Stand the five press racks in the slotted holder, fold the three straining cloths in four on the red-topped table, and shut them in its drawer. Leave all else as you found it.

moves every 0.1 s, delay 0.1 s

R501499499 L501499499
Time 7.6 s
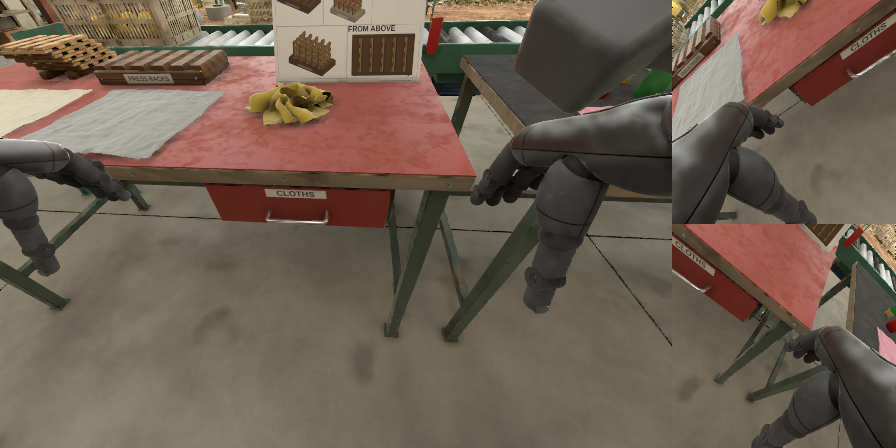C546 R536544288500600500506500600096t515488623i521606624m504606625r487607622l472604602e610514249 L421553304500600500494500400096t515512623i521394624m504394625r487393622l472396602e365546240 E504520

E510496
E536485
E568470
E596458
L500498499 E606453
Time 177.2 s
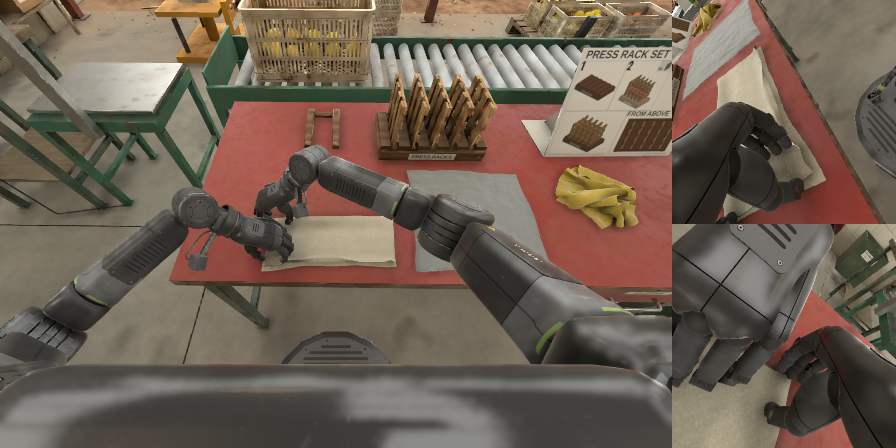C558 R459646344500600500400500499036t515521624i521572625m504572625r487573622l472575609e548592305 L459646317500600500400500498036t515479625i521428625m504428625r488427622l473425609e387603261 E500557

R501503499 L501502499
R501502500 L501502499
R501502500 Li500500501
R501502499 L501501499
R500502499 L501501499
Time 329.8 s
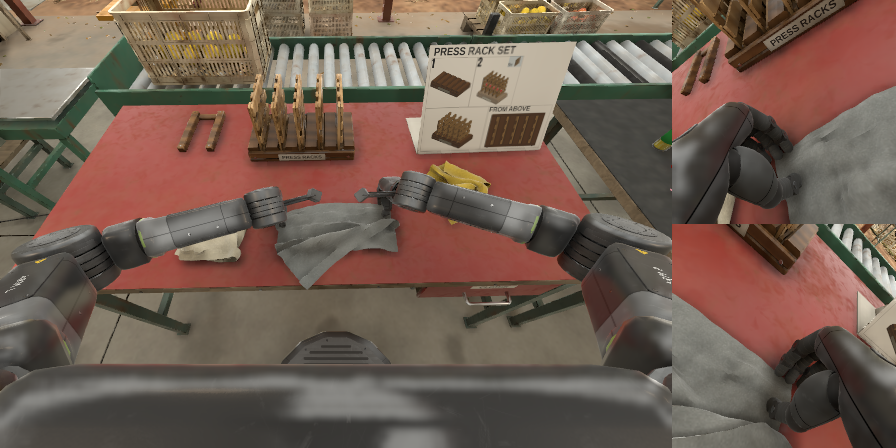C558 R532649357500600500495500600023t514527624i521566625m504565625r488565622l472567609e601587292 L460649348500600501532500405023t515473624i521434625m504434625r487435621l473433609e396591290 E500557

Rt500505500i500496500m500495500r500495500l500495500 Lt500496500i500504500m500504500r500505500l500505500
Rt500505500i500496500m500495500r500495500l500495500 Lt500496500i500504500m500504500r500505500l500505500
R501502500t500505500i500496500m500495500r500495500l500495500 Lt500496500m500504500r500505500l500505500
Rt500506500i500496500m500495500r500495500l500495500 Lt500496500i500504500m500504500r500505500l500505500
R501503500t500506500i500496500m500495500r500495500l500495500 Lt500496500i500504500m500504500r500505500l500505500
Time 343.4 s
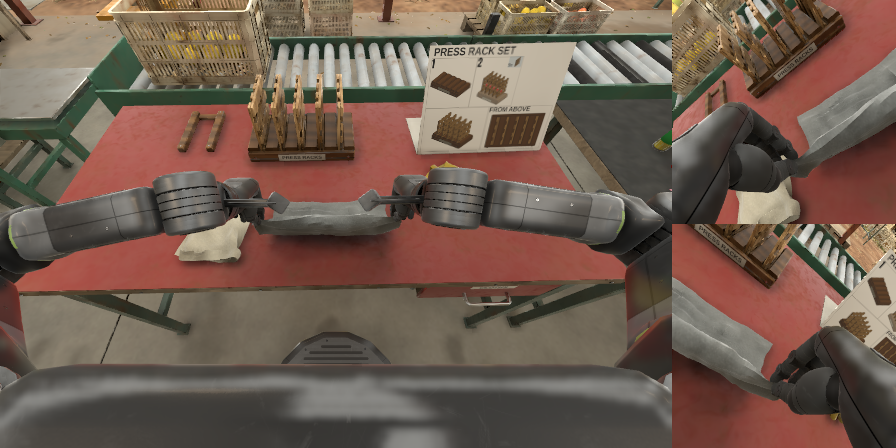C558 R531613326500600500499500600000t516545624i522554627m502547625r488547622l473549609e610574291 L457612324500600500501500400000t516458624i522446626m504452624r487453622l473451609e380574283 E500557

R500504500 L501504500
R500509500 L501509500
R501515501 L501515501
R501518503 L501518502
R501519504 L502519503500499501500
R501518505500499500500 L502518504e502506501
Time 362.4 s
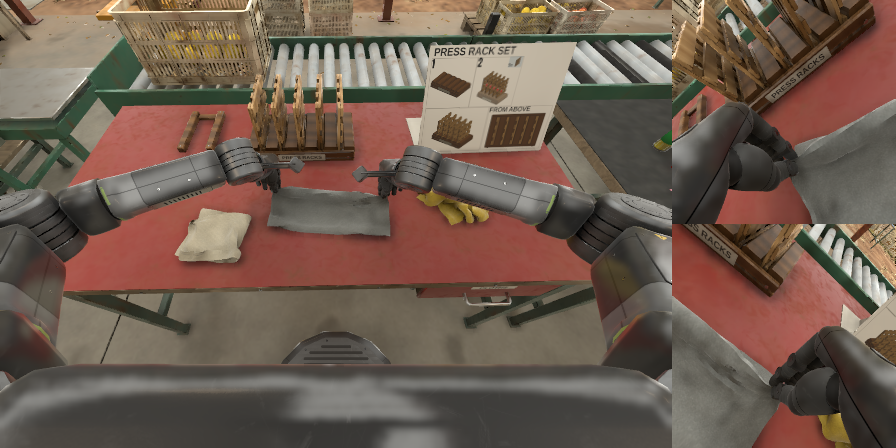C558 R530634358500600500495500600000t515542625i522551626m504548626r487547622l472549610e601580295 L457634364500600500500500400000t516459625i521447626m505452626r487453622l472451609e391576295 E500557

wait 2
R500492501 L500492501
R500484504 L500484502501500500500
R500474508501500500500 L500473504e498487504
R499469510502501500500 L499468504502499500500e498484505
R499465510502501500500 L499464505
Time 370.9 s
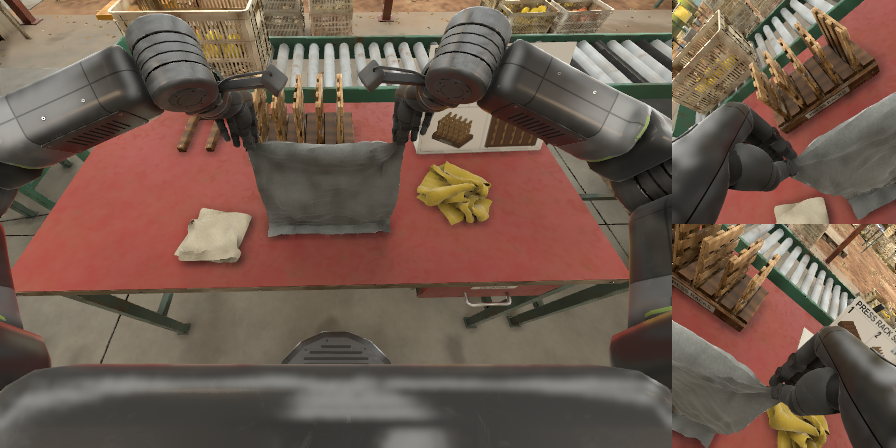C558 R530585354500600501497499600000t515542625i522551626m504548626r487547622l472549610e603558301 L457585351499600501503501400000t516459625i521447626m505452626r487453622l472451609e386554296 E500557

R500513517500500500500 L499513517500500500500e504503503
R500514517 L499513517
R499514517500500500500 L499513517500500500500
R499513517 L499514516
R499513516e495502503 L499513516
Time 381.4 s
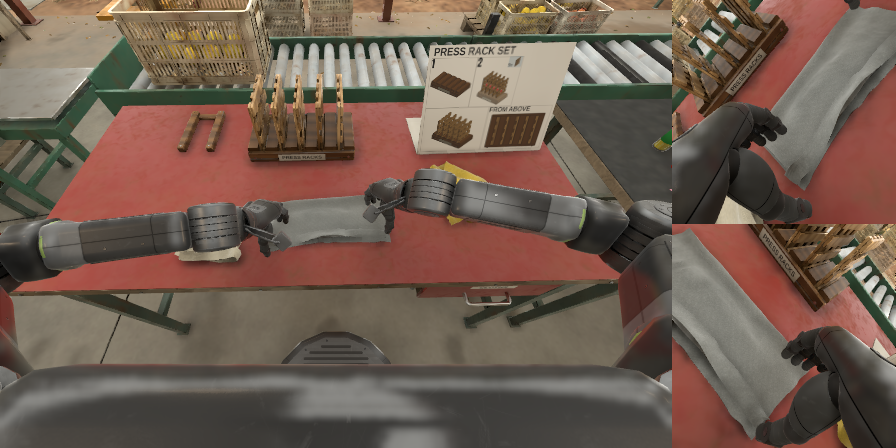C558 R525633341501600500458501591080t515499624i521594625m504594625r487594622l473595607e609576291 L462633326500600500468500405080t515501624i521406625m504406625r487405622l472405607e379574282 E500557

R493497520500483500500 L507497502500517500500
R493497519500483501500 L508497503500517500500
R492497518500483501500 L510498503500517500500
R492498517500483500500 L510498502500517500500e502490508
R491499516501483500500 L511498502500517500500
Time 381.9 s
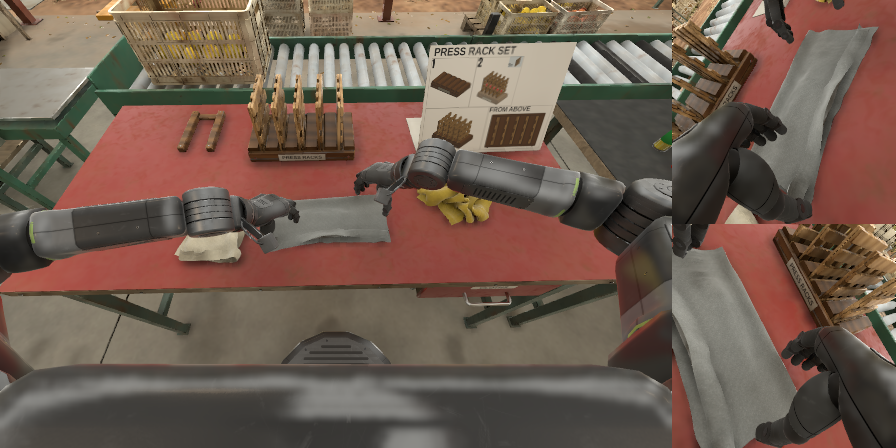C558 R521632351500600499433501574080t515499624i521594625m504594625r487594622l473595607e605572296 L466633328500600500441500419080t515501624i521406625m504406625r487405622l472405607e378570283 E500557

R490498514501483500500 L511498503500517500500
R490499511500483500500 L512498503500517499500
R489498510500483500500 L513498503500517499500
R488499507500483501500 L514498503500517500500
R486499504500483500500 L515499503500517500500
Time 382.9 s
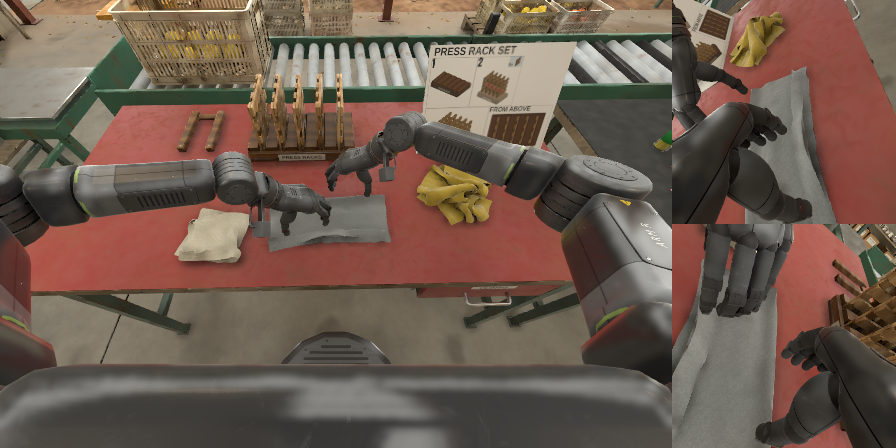C558 R506634361500600499403501523080t515499624i521594625m504594625r487594622l473595607e587573307 L482633332500600500405500468080t515501624i521406625m504406625r487405622l472405607e389564297 E500557

R467510499500483500500e460509509 L531511508500517500500
R472508498501486500500e465507507 L526509506501514500500
R479506498501490500500e473505504 L520506504501510500500
R489503498500495501500e485503502 L511503502500505500500
hold
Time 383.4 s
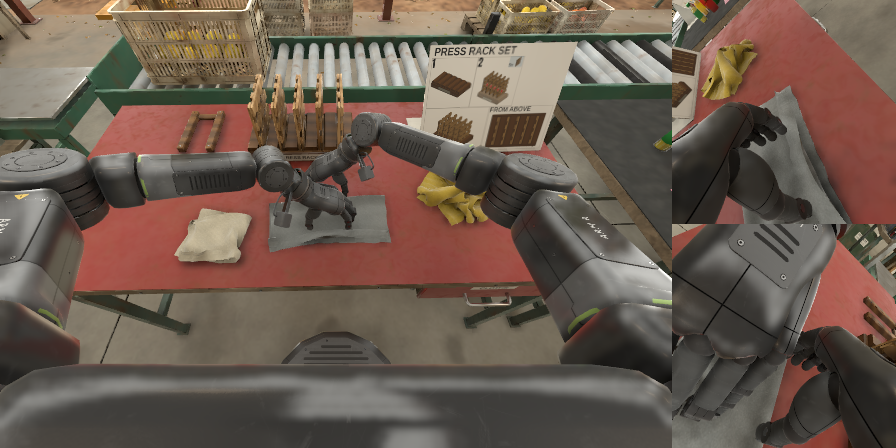C558 R491639361501600500400501497080t515499624i521594625m504594625r487594622l473595607e569576311 L495639336500600500400500493080t515501624i521406625m504406625r487405622l472405607e403568306 E500557

hold
hold
hold
R508497500501503500500t500504500i500496500m500497500r500498500l500498501 L492497498501497500500t500496500i500503500m500503500r500502500l500502501
R517495501501507500500t500509500i500491500m500492500r500492500l500493502 L484495498501493500500t500491500i500508500m500508500r500508500l500508502
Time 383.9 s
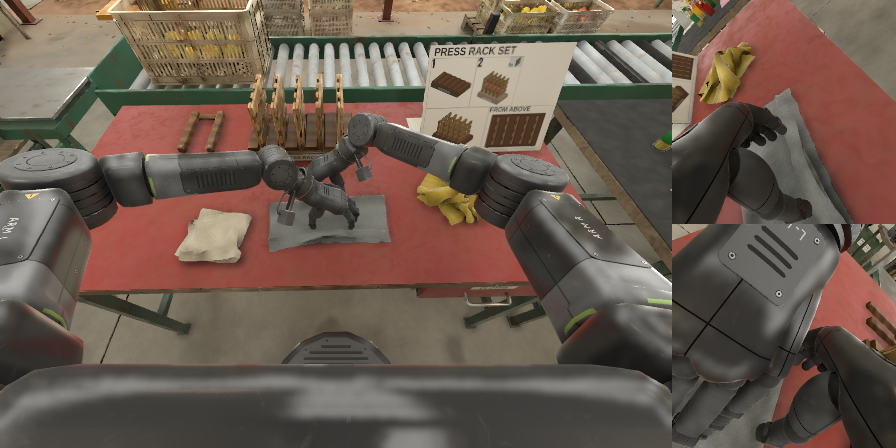C558 R490639360500600499400500496079t515499624i521594625m504594625r487594622l473595607e568577312 L496639336500600500400500495080t515501624i521406625m504406625r487405622l472405607e404569306 E500557

R529492502500512500500t500513500i500487500m500488500r500488500l500489502 L474493498500488500500t500487500i500512500m500512500r500511500l500511502
R535491502500515500500t500512500i500487500m500488500r500488500l500490501 L468492498500484500500t500487500i500512500m500512500r500511500l500511501
R537491502500516500500t500511500i500488500m500488500r500488500l500489500 L466492499500483500500t500488500i500512500m500512500r500512500l500511500
R533493502500516500500t500510500i500489500m500488500r500488500l500489500 L469493499500483500500t500490500i500512500m500512500r500512500l500511500
R528495502500516500500t500509500i500495500m500495500r500495500l500495500e527491491 L473495500500483500500t500491500i500505500m500505500r500511500l500505500
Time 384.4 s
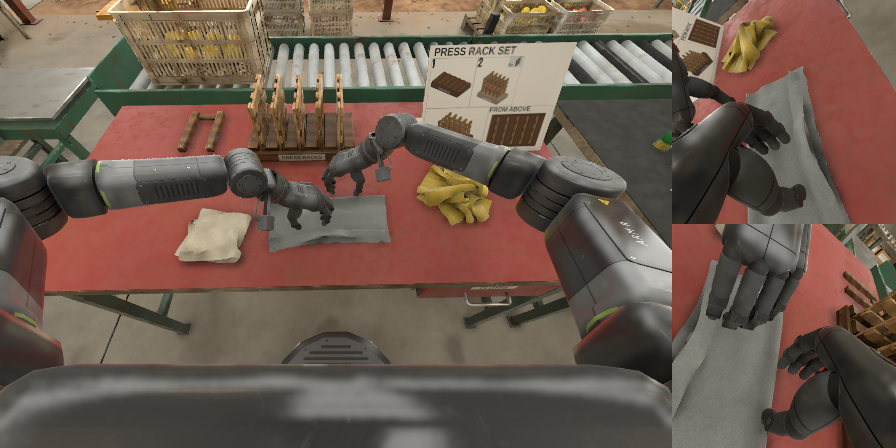C558 R505636362500600500402500519046t515516624i521576625m504578625r487578622l473580609e583575308 L481636336500600500404500471047t515484624i521423626m504422625r487421622l472421609e392565299 E500557

R523496502501517500500t500502500i500496500m500495500r500495500l500495500 L478497501500483500500t500498500i500505500m500505500r500506500l500504500
R518498501501517500500t500503500 L482498502500483500500t500498500m500503500
R516499502500516500500m500498500 L484499504500483500500t500499500m500501500
R515499502500516500500t501512498i500494499m500497499 L485499506500482500500t501488498i500507499m500503499
R514499502500516500500t500501500i500499500m500499500 L486500507500482500500t500499500i500501500m500501500e494502493
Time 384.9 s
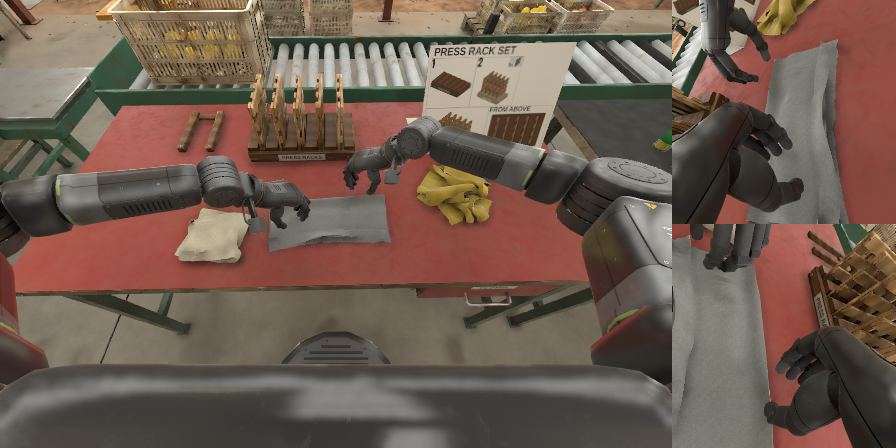C558 R516635364500600500411500546033t515522624i521570625m504571625r487571622l473573609e595571304 L471635338500600500418501443034t515478624i521430626m504429625r487429622l472427609e383565291 E500557

R512500501500516500500i500501500 L487500508500483500500t500501500i500499500
R511500501500517500500 L487500510500483500500
R510499501500517500500 L488500511500483501500
R510500501500517500500 L489500512500483501500
R510500501500517500500 L490500513501483500500
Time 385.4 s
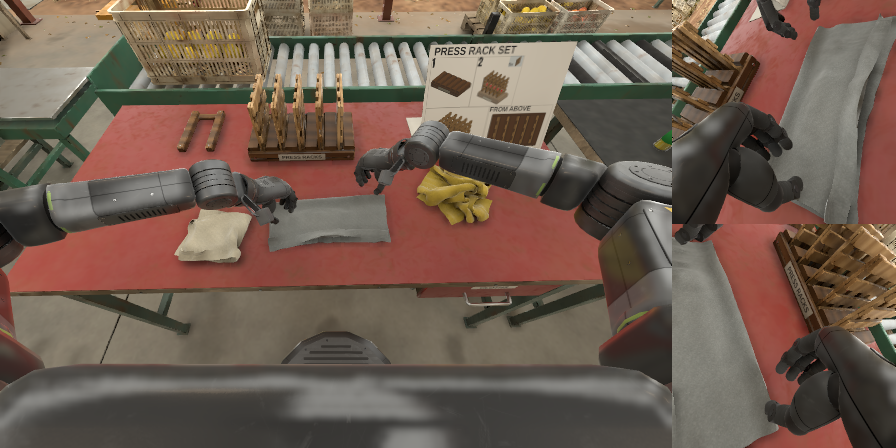C558 R522635365500600500429500570032t515523624i521570625m504570625r487571622l473573609e599570301 L464635343500600500439500421032t515477624i521430625m504430625r487429622l472427609e381567288 E500557

R509501501500516500500e503501497 L490500513501483500500
R508500501500516500500e502501498 L490501513500482500500
R508500501500517500500 L491501513500482500500
R507501500500517500500 L492501512500483500500
R507501500500517500500 L493501512500483500500
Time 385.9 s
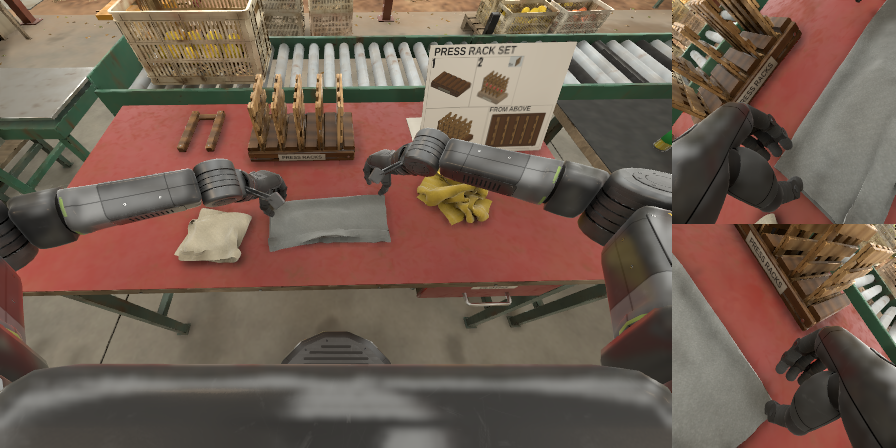C558 R526636366500600500452500588032t515523624i521570625m504570625r487571622l473573609e601571299 L459636350500600500466500406032t515477624i521430625m504430625r487429622l472427609e382570288 E500557

R506502499500516500500 L493503511500483500500
R506504500500516500500 L493504511501483500500
R506510499500516500500 L494509511500483501500
R505515499501516500500 L495514510500484501500e513509508
R504515499501513500500 L497514508500486500500
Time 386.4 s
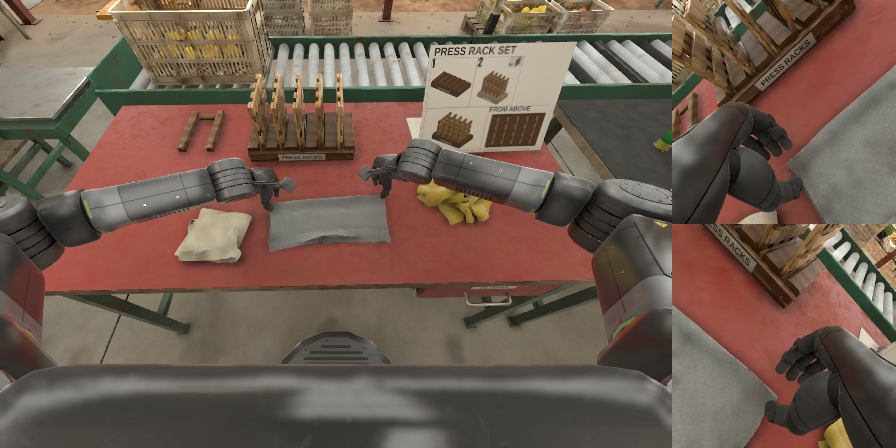C558 R530639366500600500480500598032t515523624i521570625m504570625r487571622l473573609e600576298 L455640357500600500496500400032t515477624i521430625m504430625r487429622l472427609e386575291 E500557

R503511500500509500500 L497511506501490500500
R501506499500505500500 L499506502501495500500
R500502499
L500499499500500500500
hold
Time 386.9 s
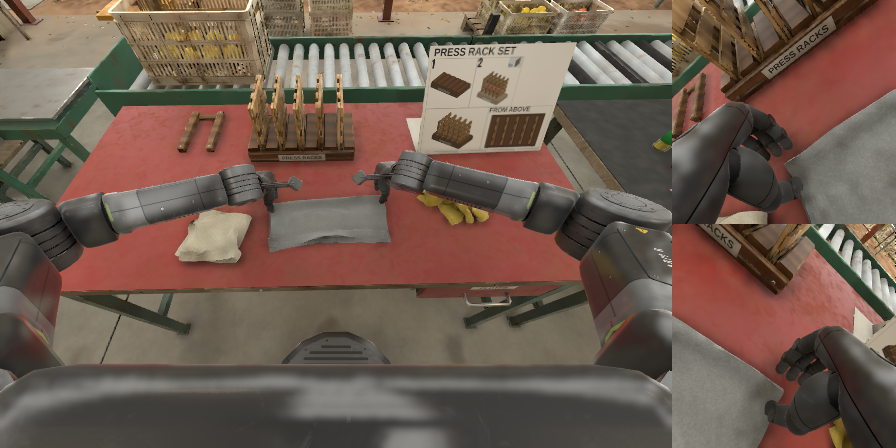C558 R530644366500600501492499600032t515523624i521570625m504570625r487571622l473573609e598580298 L454644359500600501508501400032t515477624i521430625m504430625r487429622l472427609e390578292 E500557

hold
R499503499 L502503499
R498507498499500500500 L503506499
R498509497 L503509499499500501500
R499508498 L502508499
L502505499
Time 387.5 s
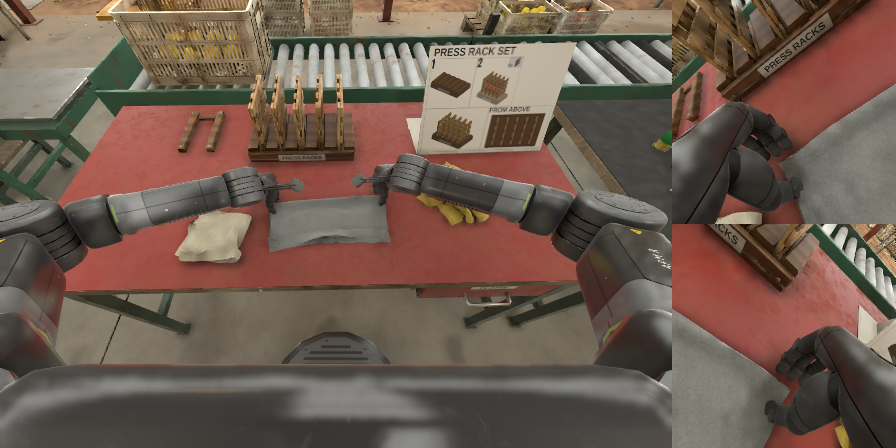C558 R530647365500600500491500600032t515523624i521570625m504570625r487571622l473573609e597581298 L455647359500600500508500400032t515477624i521430625m504430625r487429622l472427609e391579293 E500557

R500501499
hold
hold
Rt500505500i500496500m500495500r500494500l500495500 Lt500496500i500505500m500505500r500506500l500505500
hold
Rt500505500i500496500m500495500r500494500l500495500 Li500505500m500505500r500506500l500505500
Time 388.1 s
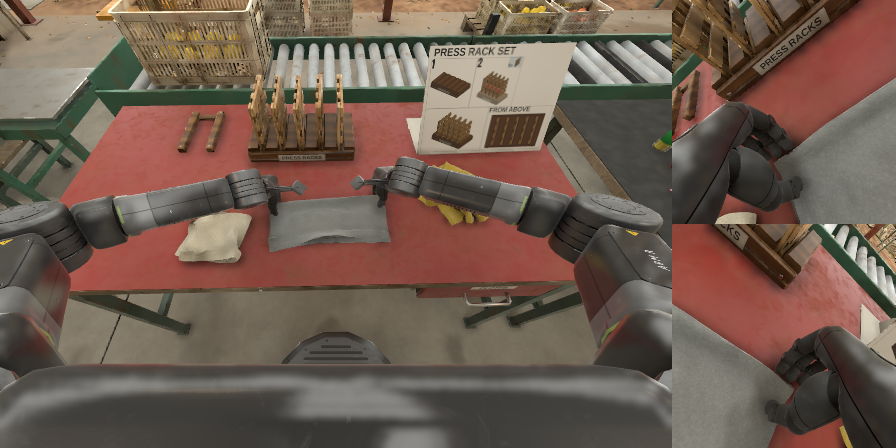C558 R530648365500600500491500600028t515525624i521569625m504568625r487568622l473570609e596582298 L455648359500600500508500400028t515475624i521432625m504432625r487432622l472429609e392580293 E500557

Rt500504500i500496500m500495500r500494500l500495500 Lt500497500i500505500m500505500r500506500l500505500
Rt500504500i500496500m500495500r500494500l500495500 Lt500497500i500505500m500505500r500506500l500505500
Rt500504500i500496500m500495500r500494500l500495500 Lt500497500i500505500m500505500r500506500l500505500
Rt500504500i500496500m500495500r500494500l500495500 Lt500496500i500506500m500505500r500506500l500505500
Rt500504500i500496500m500495500r500494500l500495500 Lt500496500i500506500m500505500r500506500l500505500
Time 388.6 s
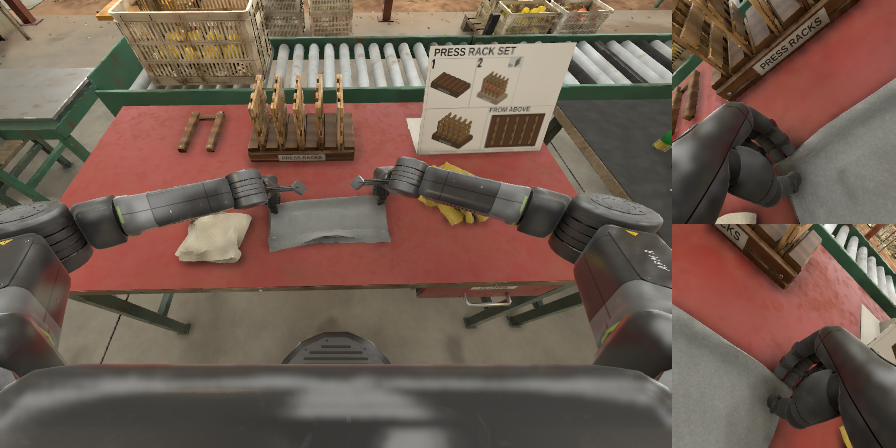C558 R529648365500600500491500600015t515532624i521562625m504560625r487559622l473563609e596582298 L455648359500600500508500400016t515471624i521439626m504440625r487441622l472437609e392580293 E500557

Rt500504500i500496500m500494500r500494500l500495500 Lt500496500i500506500m500505500r500506500l500505500
R500499499t500504500i500495500m500494500r500494500l500495500 Lt500496500i500506500m500505500r500506499l500505500
Rt500505500i500495500m500494500r500494500l500495500 Lt500496501i500506500m500505500r500506499l500505500
Rt499505500i500495500m500494500r500494499l500495500 Lt500496500i500506499m500505500r500506500l500505500
Rt499505500i500495500m500494500l500495500 Lt500495500i500506498m500506500l500505500
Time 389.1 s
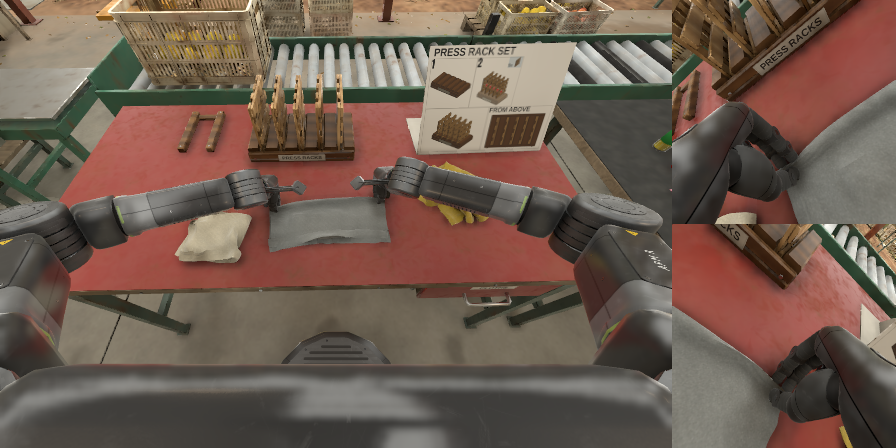C558 R529648365500600500491500600001t516538625i521556625m504552626r487550622l472555609e596582298 L455648359500600500508500400002t515465625i521448626m504447626r487450621l472444609e392580293 E500557

Rt500506500i500495500l500495500 Lt500493500m500506500l500505500
Rt500507499i500494499 Lm500505499l500504500
Rt500504499i500493498 Lt501487496i499505498m500505497
Rt501520493i499489496m501492496 Lt503470487i498515494m501510495
Rt504536482i498481491m502488493 Lt505457475i496524488m502513492
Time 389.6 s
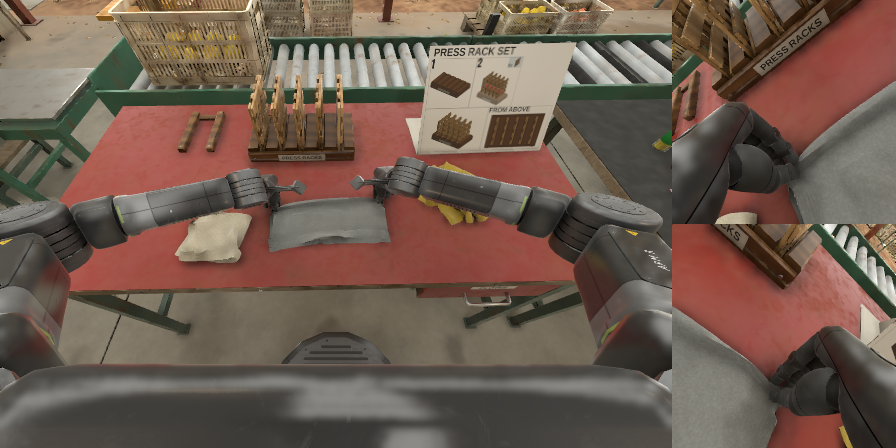C558 R529648365500600500491500600000t516538626i522553626m503549627r487547621l472549609e596582298 L455648359500600500508500400000t516463626i521450625m503452626r487453622l472450609e392580293 E500557

Rt506547470i497474486m502485490 Lt507454472i497527486m502514492
Rt506545471m503486491 Li499527485
Rt506543472
hold
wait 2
R500495499 L500495498
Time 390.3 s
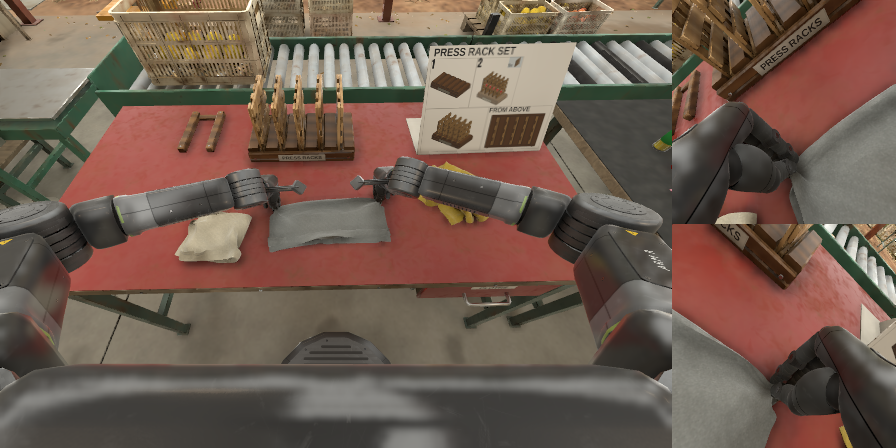C558 R529648365500600500491500600000t516543624i521553626m503547625r487547621l472549609e596582298 L455648359500600500508500400000t515457624i522449626m504453626r487453622l472451609e392580293 E500557

R500490498 L500490498
R500483497e504490503 L500484497
R501479495 L500480496
R500477495 L499478496
R500478495 L500478496500499499500e495489501
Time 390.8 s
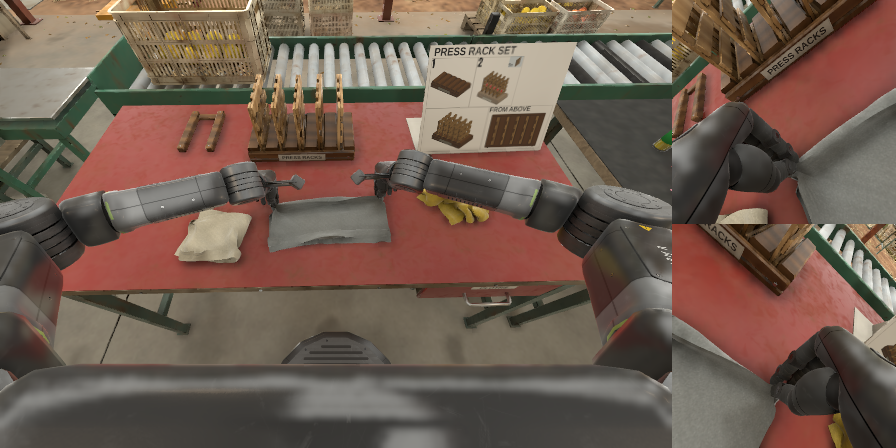C558 R529641364500600500491500600000t516543624i521553626m503547625r487547621l472549609e598579298 L455642357500600500508500400000t515457624i522449626m504453626r487453622l472451609e390578293 E500557

R500481496 L500481497
R500486497 L500486497500500500500
hold
R500497499
L500499499
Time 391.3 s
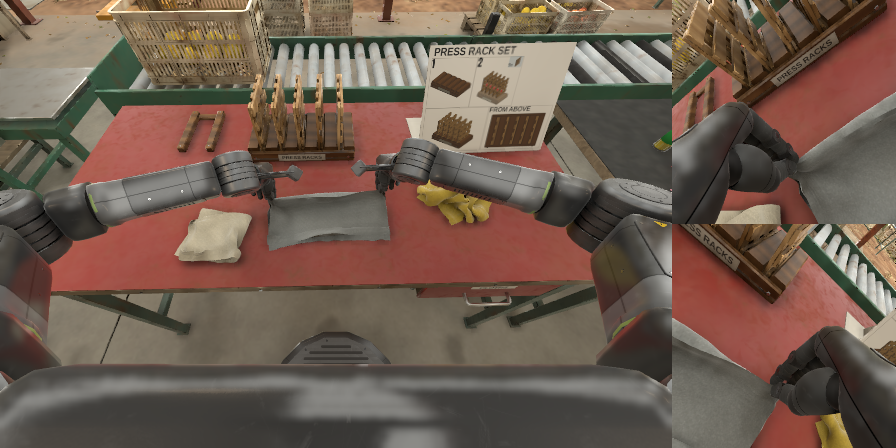C558 R529635363500600500491500600000t516543624i521553626m503547625r487547621l472549609e600576298 L455635357500600500509500400000t515457624i522449626m504453626r487453622l472451609e388574293 E500557

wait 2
R501494496 L501493496
R501488491501501500500 L501487492
R501481486 L501481488
R501477482 L501477484500501500500
R502474481500501500500 L502474482
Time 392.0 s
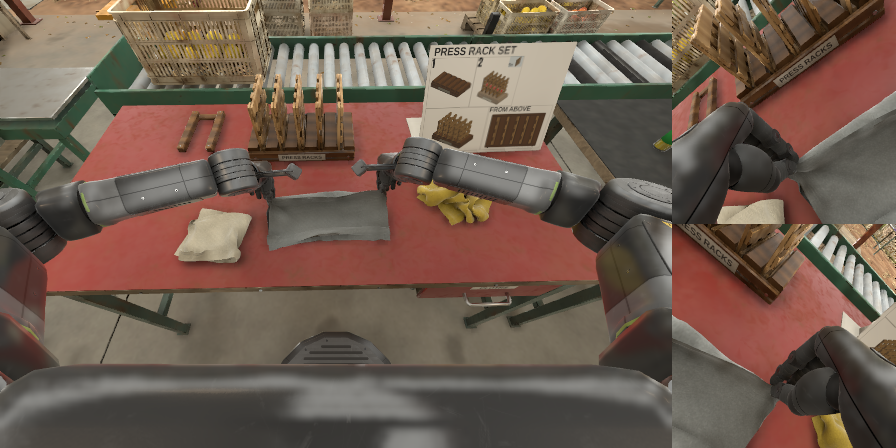C558 R529631360500600500492500600000t516543624i521553626m503547625r487547621l472549609e602574297 L455631354500600500509500400000t515457624i522449626m504453626r487453622l472451609e387573292 E500557

R501474480 L502474481500501500500
R502475480e508487498 L502475481
R502476479 L502476481500501500500
R501477478500501500500 L502477480e494488498
R501478478 L502477480500501500500e495487499
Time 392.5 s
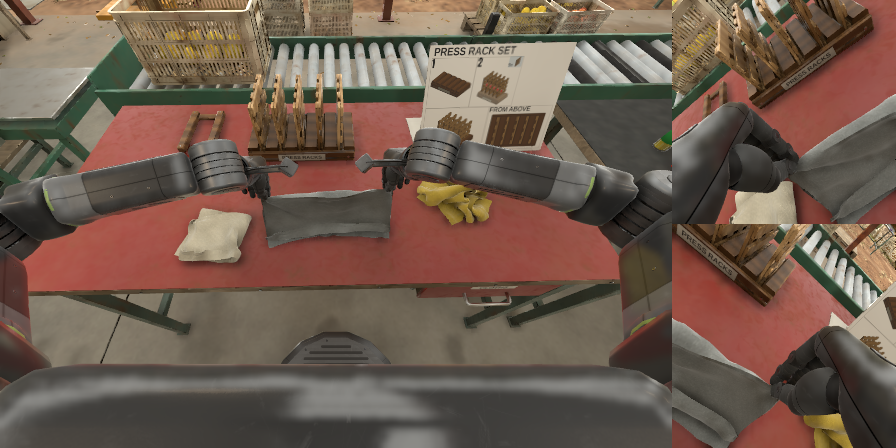C558 R530618350500600501493499600000t516543624i521553626m503547625r487547621l472549609e606569296 L456618345500600500507500400000t515457624i522450626m504453626r487453622l472451609e384568291 E500557

R501477478 L502477479
R502478477 L502478478
R502478476500501500500 L502478477500501500500
R502480476 L502479477
R501484480 L502483481
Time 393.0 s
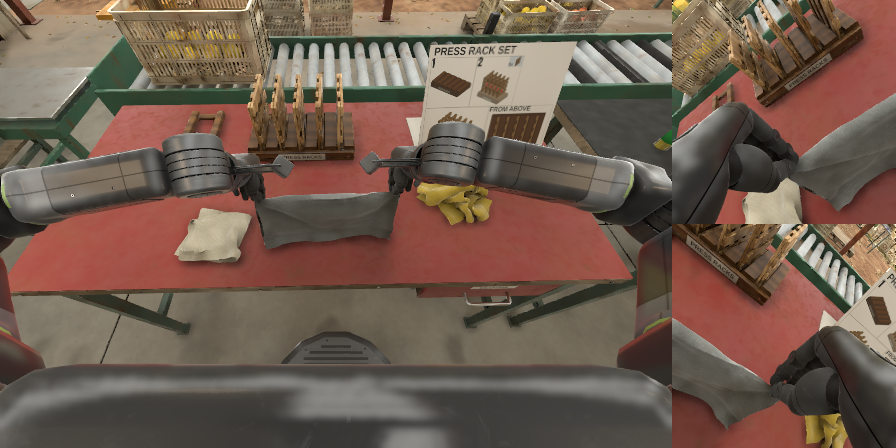C558 R531607339500600501495499600000t516543624i521553626m503547625r487547621l472549609e609565294 L457607334501600501506501400000t515457624i522450626m504453626r487453622l472451609e381563290 E500557

R501488485 L502488486
R500493492 L501494493
R500497497 L500497497
hold
hold
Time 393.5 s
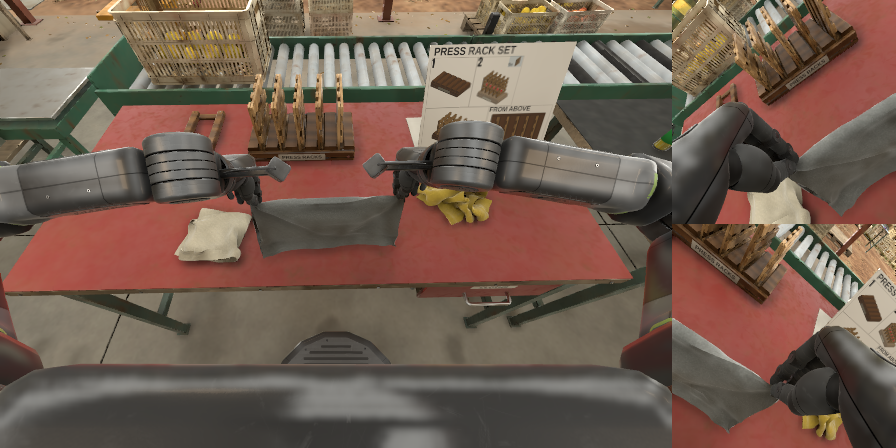C558 R531602333500600501495499600000t516543624i521553626m503547625r487547621l472549609e610563294 L457602328500600501506501400000t515457624i522450626m504453626r487453622l472451609e381561290 E500557

hold
hold
hold
hold
hold
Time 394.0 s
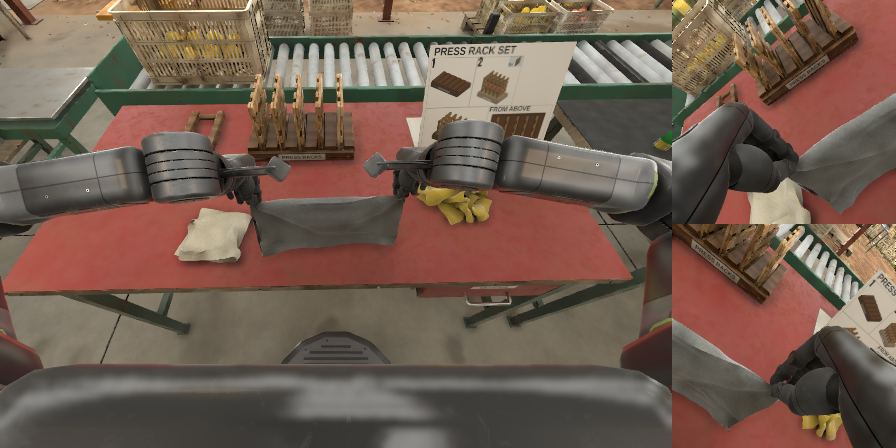C558 R531602333500600501495499600000t516543624i522553626m503547625r487547621l472549609e610563294 L457602328500600500506500400000t515457624i522450626m504453626r487453622l472451609e381561290 E500557

hold
hold
hold
hold
hold
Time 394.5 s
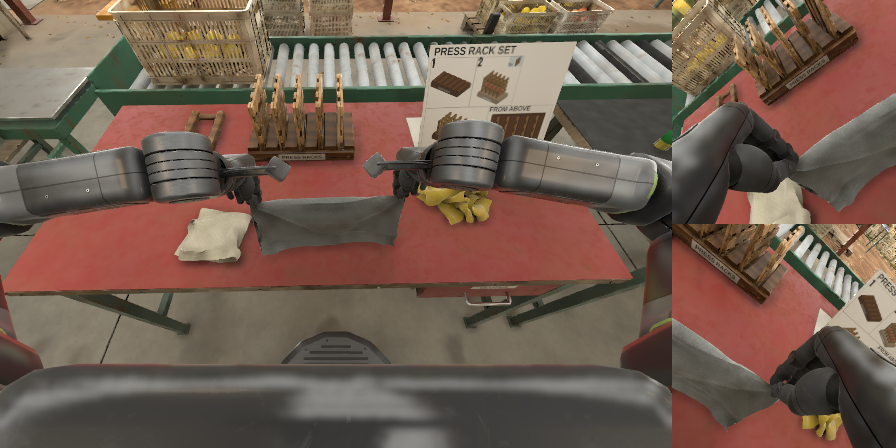C558 R531602333500600501495499600000t516543624i522553626m503547625r487547621l472549609e610563294 L457602328501600500506500400000t515457624i522450626m504453626r487453622l472451609e381561290 E500557

hold
R500503494 L501503494
R501507489 L501507489500501501500
R501512486499501500500 L501512486
R501515487e503505496 L501515487
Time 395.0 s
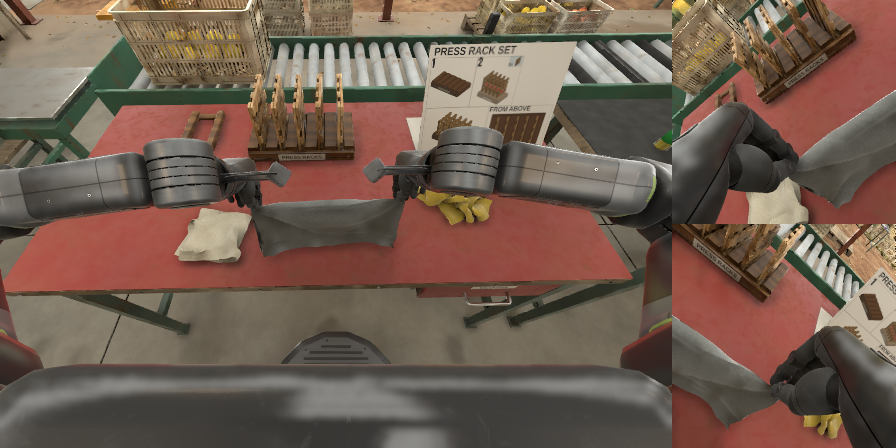C558 R531603331500600501495499600000t516543624i522553626m503547625r487547621l472549609e611564293 L458603327500600500505500400000t515457624i522450626m504453626r487453622l472451609e381562289 E500557

R501516493499500500500 L500517493499500500500
R501516501498500499500 L499516501498500500500
R500516511 L499516510497500500500
R499516517497500500500 L499515517497500500500
R499515519497500500500 L500515519497500500500
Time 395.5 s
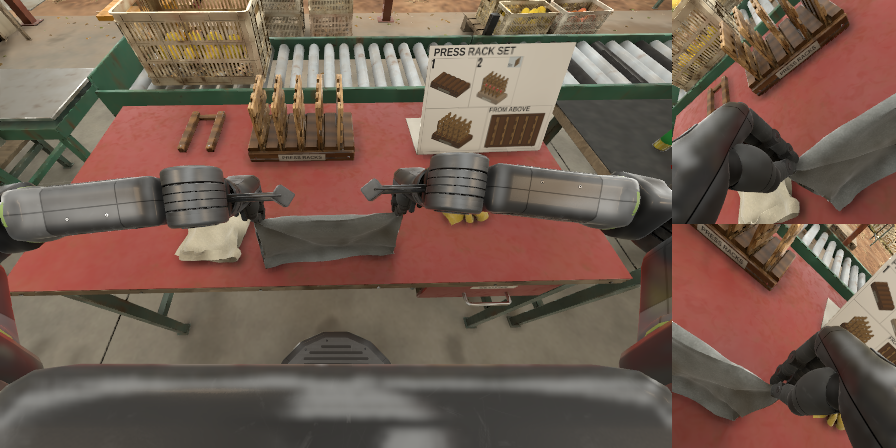C558 R531612330501600498496502600000t516543624i522553626m503547625r487547621l472549609e611567293 L457612325500600498505498400000t515457624i522450626m504453626r487453622l472451609e380566288 E500557

R499514518497500500500 L499515518497500500500
R499514517497500500500 L499514517497500500500
R500514517497500500500 L499514517497500499500e503500504
R499513517497500500500 L499513517497500499500
R499513518497500500500 L499513518497500500500
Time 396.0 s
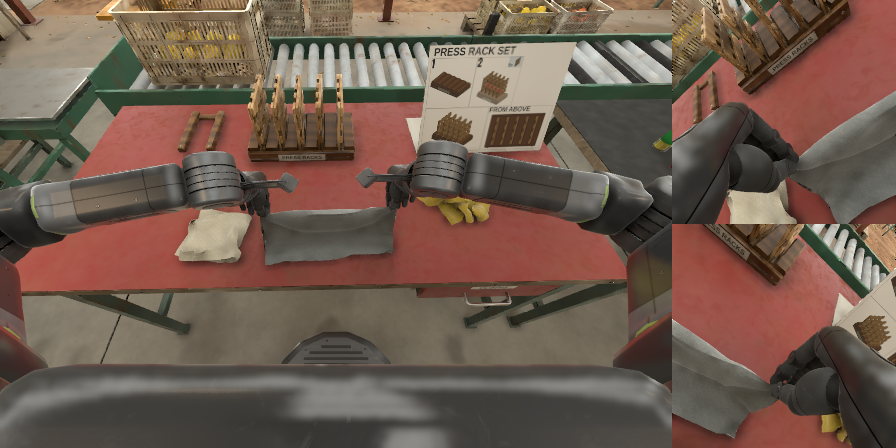C558 R531620339501600492496508600000t516543624i522553626m503547625r487547621l472549609e608570294 L457620335500600492505492400000t515457624i522450626m504453626r487453622l472451609e382568290 E500557

R500513518497500500500e492501506 L499513518497500500500
R499513517497500500500 L499513518497500500500
R500512517497500500500 L500513517497500500500
R499513517497500500500 L499513517496500500500
R499513518496500500500 L499513517496500500500
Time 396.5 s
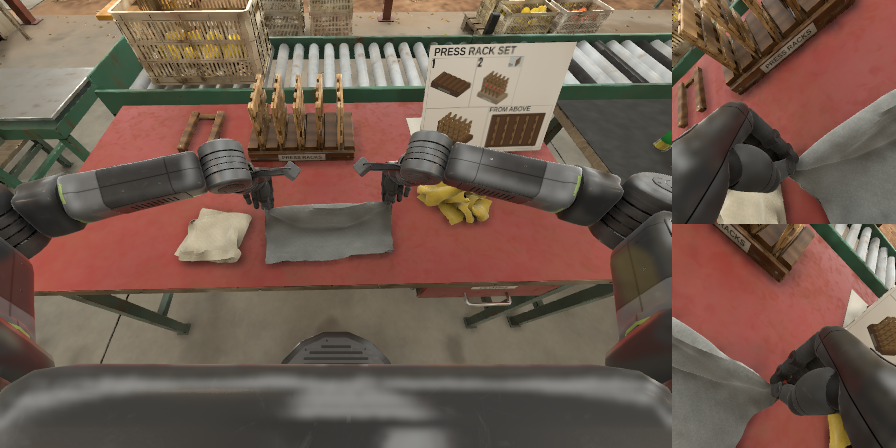C558 R531627348501599485496515599000t516544624i522553626m503547625r487547621l472549609e604572297 L457627344500599486505486401000t515457624i522450626m504453626r487453622l472451609e386570292 E500557

R499514518496500500500 L499513518496500499500
R500514518496500500500 L499514518496500499500
R500513517496500500500 L499513517496500500500
R499513517495500500500 L499513517495500500500
R499513517495500500500 L500513518495500500500
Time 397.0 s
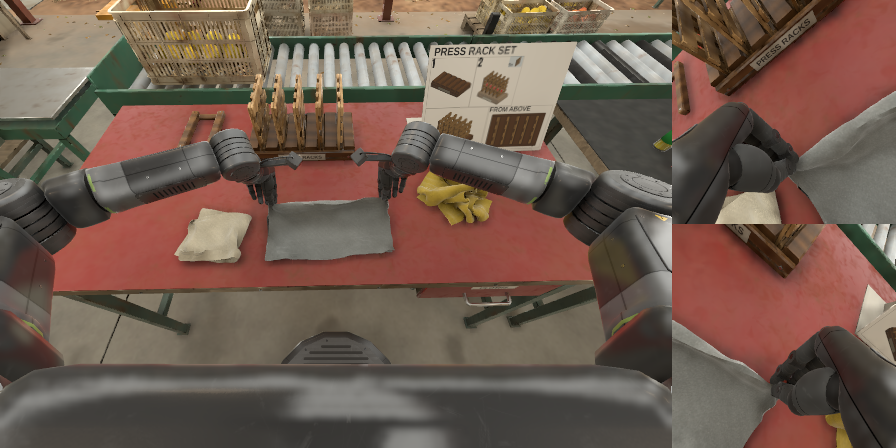C558 R530635357501597478495522597000t516544624i522553626m503547625r487547621l472549609e598574301 L456635353501597478505477403000t515457624i522450626m504453626r487453622l472451609e391572296 E500557

R500514518495500499500 L499513518495500500500
R500514518495500499500 L499513518495500500500
R499514517494500500500 L499514518495500499500
R499513517494500500500 L500514517494500499500
R499510514496500500500 L500511513495500500500
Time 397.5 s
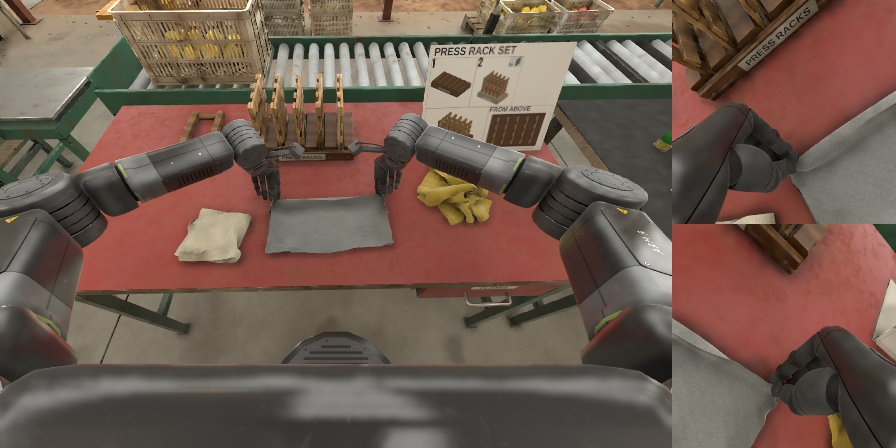C558 R530643366502594467495533594000t516544624i522553626m503547625r487547621l472549609e588576305 L456642362501595468504468405000t515457624i522450626m504452626r487453622l472451609e399575301 E500557

R500507510497500499500 L500507510497500500500
R500503505
L500500500500500500500
hold
hold
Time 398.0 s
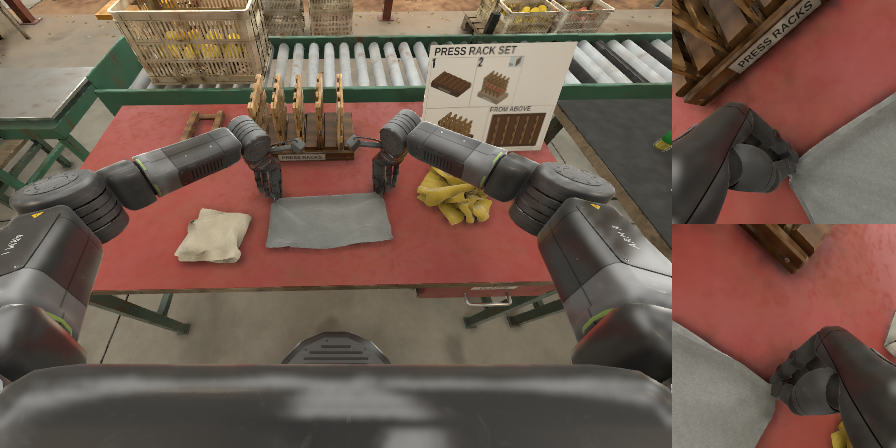C558 R530646371503593462496538592000t516544624i522553626m503547625r487547621l472549609e581577307 L456646366502593463504463407000t515457624i522450626m504452626r487453622l472451609e404576303 E500557

hold
Rt505537477i497477488m502491494r500502501l500502500 Lt506464478i496524488m501510494r500498500l499498500
Rt501515491i499494496m501505498r499512502l498509501 Lt503484491i499505497m500496498r500492500l498492501
Rt499487500i499512500m500522502r499524502l499521501 Lt500511500i500487500m500482500r499482501l499481501
Rt498476501i499514499m501523501r499521500l500522500 Lt499525502i499479500m499479500r500480500l500479500
